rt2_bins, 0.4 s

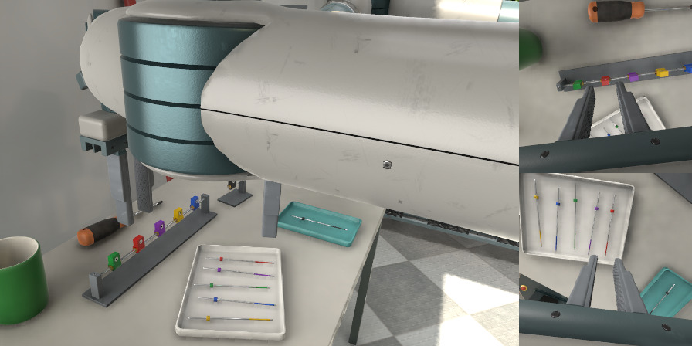R 538 -144 85, 0 1 -100, 28 -96 0, 26. L 739 -65 108, 0 0 -100, -15 -99 0, 34. Camera 401 396 426, 26 -87 -41, -95 -30 5

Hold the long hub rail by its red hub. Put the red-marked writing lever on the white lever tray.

0 128 128 138 128 128 128 204 128 128 139 128 128 128 187
